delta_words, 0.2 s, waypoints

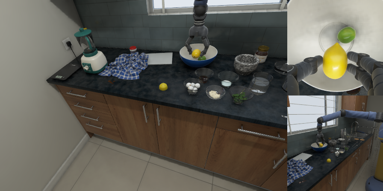R 286 528 977, 0 100 -1, 90 -1 -45, 51, tips 0 -38 177, 15 35 178, -15 36 179. Camera 641, -9 66 74, 99 14 0

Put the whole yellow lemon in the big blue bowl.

R left 1 down 29 tipaway 1 cw 3 close 15t500510498i500492498m500492499
